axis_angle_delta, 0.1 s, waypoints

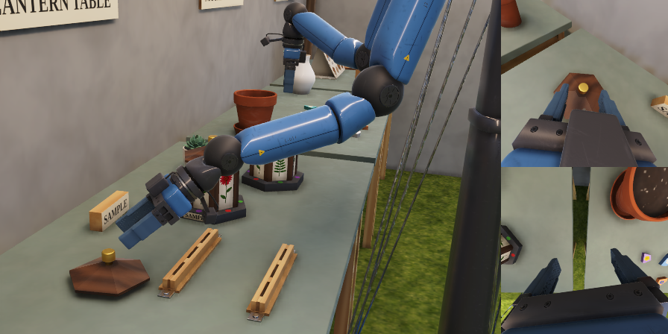R 408 -490 215, 5 -4 -100, 9 -99 5, 94. L 619 463 96, 73 33 -60, 42 -91 1, 58. Base. Camera 279 1402 538, 12 -94 -30, -99 -14 4

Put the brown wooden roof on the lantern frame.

right position: 0.0 0.1 0.1; rotation: -0.57 0.02 0.82 0.5
left position: 2.8 1.2 -3.1; rotation: 0.09 0.94 0.33 0.7; gripper: 3.8
base: 0.0 0.0 0.0
